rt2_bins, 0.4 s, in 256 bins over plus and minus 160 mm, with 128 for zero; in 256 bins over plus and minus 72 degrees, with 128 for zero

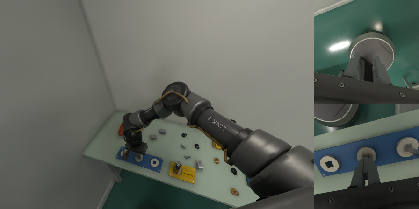R 468 25 55, 0 0 -100, 48 88 0, 7. L 190 260 18, 0 0 -100, 50 -87 0, 30. Base. Camera 132 -17 747, 73 -15 -67, -21 -98 0

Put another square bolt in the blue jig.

0 128 128 125 128 128 128 254 128 128 128 128 128 128 186 128 128 128
